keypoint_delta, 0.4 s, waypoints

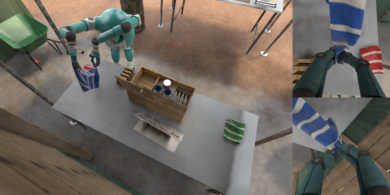R -615 948 835, -9 83 -55, 41 -47 -78, 0, tips 0 -7 145, 12 5 147, -12 4 147. L -539 1133 1008, -22 86 -47, -90 1 44, 0, tips 0 4 145, 12 -2 147, -12 -2 146. Base. Camera 1382, -3 87 49, 100 3 0

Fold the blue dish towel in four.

R506518493503507512492507509t500517491i500487494m500487494 L517465518507516531515517527t500471480i500525485m500521488 B500500500
